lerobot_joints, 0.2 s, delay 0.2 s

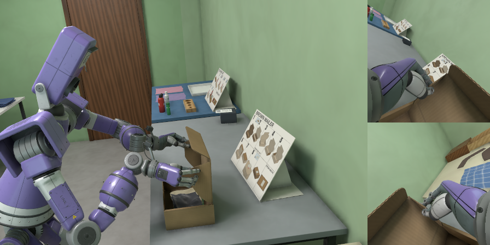R joints 43 19 -36 124 -34 -82 129, 562 -123 218, 88 33 -34, 35 -94 0, 1, tips 20 36 124, 28 53 126, 4 51 125, -12 53 120. L joints 71 42 -69 125 163 95 -20, 564 145 219, 88 -32 -34, -35 -94 -1, 2, tips 16 -37 123, 19 -54 126, 5 -53 125, -12 -56 120. Torso joints 444. Base. Camera 486 -1176 779, 5 94 -33, 99 -8 -9
{"right_j1.pos": 42.6, "right_j2.pos": 18.7, "right_j3.pos": -35.8, "right_j4.pos": 123.7, "right_j5.pos": -33.7, "right_j6.pos": -82.0, "right_j7.pos": 128.9, "right_grip.pos": 1, "right_thumb_x.pos": 20.0, "right_thumb_y.pos": 36.3, "right_thumb_z.pos": 124.2, "right_index_x.pos": 28.3, "right_index_y.pos": 52.8, "right_index_z.pos": 126.2, "right_middle_x.pos": 3.5, "right_middle_y.pos": 50.9, "right_middle_z.pos": 124.8, "right_ring_x.pos": -12.0, "right_ring_y.pos": 52.8, "right_ring_z.pos": 120.4, "left_j1.pos": 70.8, "left_j2.pos": 42.2, "left_j3.pos": -69.4, "left_j4.pos": 124.6, "left_j5.pos": 162.8, "left_j6.pos": 94.6, "left_j7.pos": -19.8, "left_grip.pos": 2, "left_thumb_x.pos": 15.8, "left_thumb_y.pos": -36.9, "left_thumb_z.pos": 123.1, "left_index_x.pos": 19.3, "left_index_y.pos": -53.9, "left_index_z.pos": 125.7, "left_middle_x.pos": 4.5, "left_middle_y.pos": -53.1, "left_middle_z.pos": 125.1, "left_ring_x.pos": -12.2, "left_ring_y.pos": -56.3, "left_ring_z.pos": 120.3, "t1.pos": 443.8, "forward.pos": 0.0, "left.pos": 0.0, "turn_left.pos": 0.0}

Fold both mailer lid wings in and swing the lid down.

{"right_j1.pos": 39.4, "right_j2.pos": 20.4, "right_j3.pos": -38.2, "right_j4.pos": 125.7, "right_j5.pos": -37.6, "right_j6.pos": -80.1, "right_j7.pos": 130.2, "right_grip.pos": 0, "right_thumb_x.pos": 16.6, "right_thumb_y.pos": 52.2, "right_thumb_z.pos": 118.6, "right_index_x.pos": 19.1, "right_index_y.pos": 35.4, "right_index_z.pos": 118.5, "right_middle_x.pos": 3.7, "right_middle_y.pos": 49.3, "right_middle_z.pos": 124.0, "right_ring_x.pos": -12.5, "right_ring_y.pos": 53.4, "right_ring_z.pos": 120.2, "left_j1.pos": 64.8, "left_j2.pos": 41.2, "left_j3.pos": -67.4, "left_j4.pos": 126.6, "left_j5.pos": 156.3, "left_j6.pos": 94.5, "left_j7.pos": -22.9, "left_grip.pos": 0, "left_thumb_x.pos": 17.0, "left_thumb_y.pos": -50.0, "left_thumb_z.pos": 118.3, "left_index_x.pos": 19.5, "left_index_y.pos": -37.5, "left_index_z.pos": 118.8, "left_middle_x.pos": 4.9, "left_middle_y.pos": -48.1, "left_middle_z.pos": 123.1, "left_ring_x.pos": -12.0, "left_ring_y.pos": -56.4, "left_ring_z.pos": 120.6, "t1.pos": 443.3, "forward.pos": 0.1, "left.pos": -0.1, "turn_left.pos": 0.0}
